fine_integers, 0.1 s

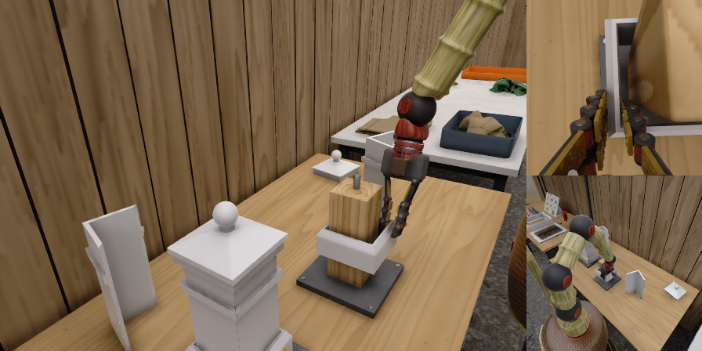R 393 295 889, -7 34 -94, 98 19 -1, 15. Base. Camera 21 1013 1388, 68 -60 -42, -68 -74 -5
39280,29550,88905,-18194,-21935,-3155,1536,0,0,0

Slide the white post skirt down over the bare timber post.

39340,29525,84425,-18208,-21960,-3311,0,-1,-1,0
